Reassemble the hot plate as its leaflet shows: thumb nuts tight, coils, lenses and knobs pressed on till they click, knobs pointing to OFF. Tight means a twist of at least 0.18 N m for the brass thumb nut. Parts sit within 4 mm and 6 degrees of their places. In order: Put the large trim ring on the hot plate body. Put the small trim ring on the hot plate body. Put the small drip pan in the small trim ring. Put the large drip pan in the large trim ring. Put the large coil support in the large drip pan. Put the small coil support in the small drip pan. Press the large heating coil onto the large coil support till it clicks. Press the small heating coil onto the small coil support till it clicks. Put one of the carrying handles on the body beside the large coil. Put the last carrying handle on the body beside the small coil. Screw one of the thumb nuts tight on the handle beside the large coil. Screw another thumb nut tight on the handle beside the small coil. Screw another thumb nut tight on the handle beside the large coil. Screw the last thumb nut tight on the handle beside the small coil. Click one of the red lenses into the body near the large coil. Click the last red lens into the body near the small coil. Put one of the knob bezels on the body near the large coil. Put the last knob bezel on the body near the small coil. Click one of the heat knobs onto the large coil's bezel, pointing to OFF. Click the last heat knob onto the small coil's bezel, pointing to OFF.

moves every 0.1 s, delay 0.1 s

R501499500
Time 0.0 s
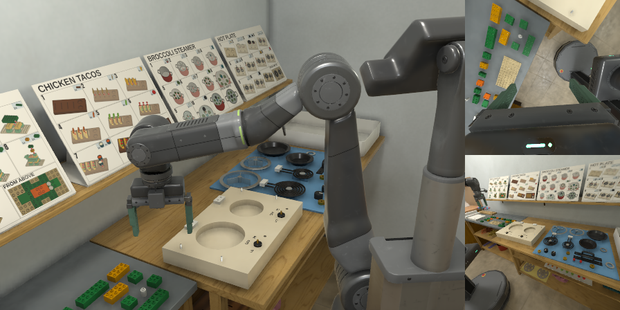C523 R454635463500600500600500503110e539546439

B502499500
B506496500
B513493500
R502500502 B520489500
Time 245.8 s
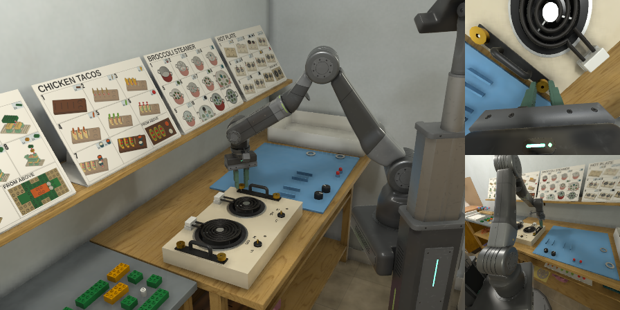C523 R501686614500600500404500470024e565568584

R501504500500520500500
R501501500500539500500
R501501500499550500500
R501501500499554500500
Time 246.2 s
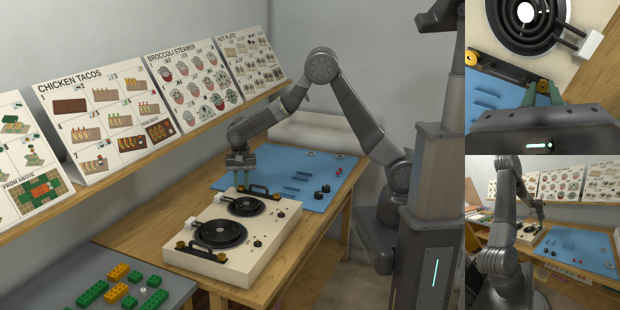C523 R501687614500600501400500509024e565568584

R501501500500556500500
R501501500500556500500
R501501500500556501500
R501501500500556500500
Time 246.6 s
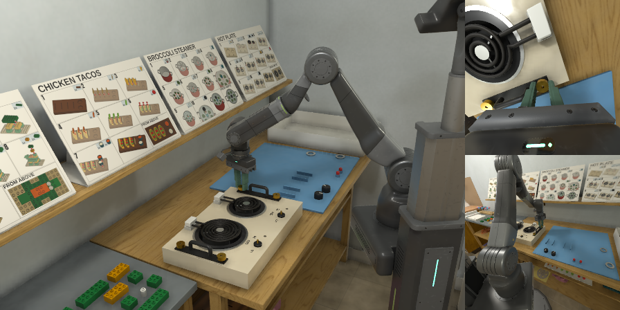C523 R501687614500600500439500579024e565568584

R502501500500556500500
R502500500500556500500
R502500501500556500500
R502500501500556500500
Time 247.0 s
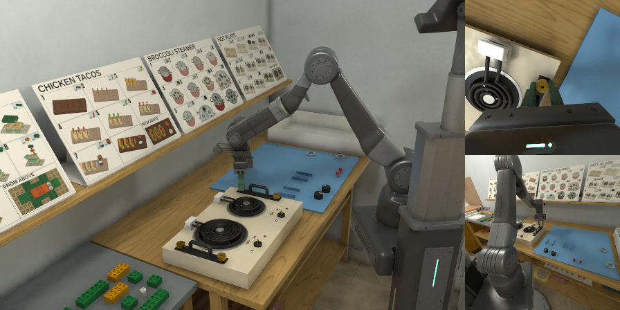C523 R501687614500600500527500596024e565568584

R502500500500556500500
R502500500500556500500
R502500500500556500500
R502500500500556500500
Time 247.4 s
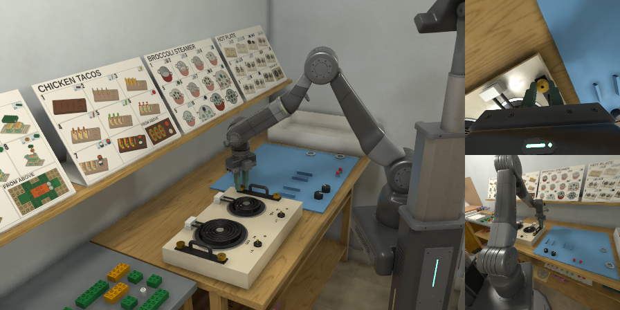C523 R501687614500600500589500545024e565568584

R502500500500556500500
R502500500500556500500
R502500500500556500500
R502500500500556500500
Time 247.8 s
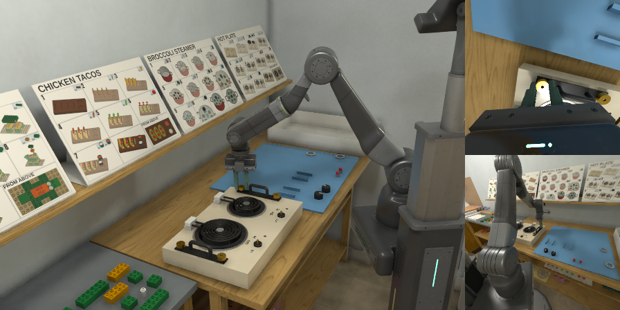C523 R501687614500600500593500464024e565568584

R502500500500556500500
R502500500500555500500
R502500500500553500500
R502500500500548500510
